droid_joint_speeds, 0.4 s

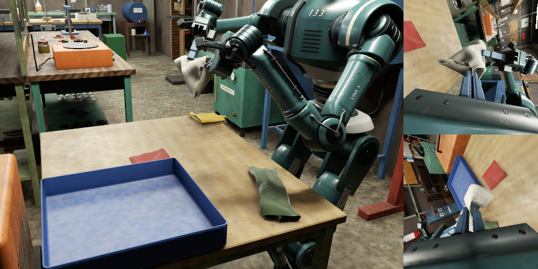R joints 72 56 -60 132 69 -67 107, 445 -108 316, 54 50 -68, -31 -63 -71, 9. L joints 39 14 -16 109 85 -92 27, 433 16 317, -1 -91 -42, -49 -37 79, 2. Torso joints 435. Base. Camera 873 958 518, -37 -85 -37, -92 40 2

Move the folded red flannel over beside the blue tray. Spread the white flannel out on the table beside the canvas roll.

[-0.08, 0.08, 0.02, -0.05, 0.26, 0.18, -0.43, 0.93, 0.31, 0.05, -0.13, 0.03, 0.03, -0.16, -0.66, 0.97, 0.000, 0.000, 0.000, 0.000]
